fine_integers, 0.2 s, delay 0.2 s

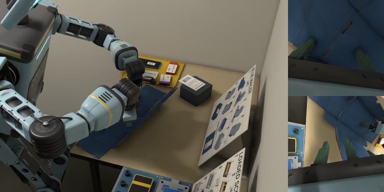R 484 -158 201, -6 36 -93, -25 90 36, 37. L 484 146 15, 0 0 -100, -12 -99 0, 105. Base. Camera 623 -1145 1131, -6 77 -64, 100 7 0
48407,-15847,20078,4008,-30476,-5733,3732,48408,14632,1478,31352,-1927,-14,10484,0,0,0

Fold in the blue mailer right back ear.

48317,-14018,15676,3655,-30521,-5540,800,48394,14690,389,31352,-1870,-82,10500,-5,-3,-1
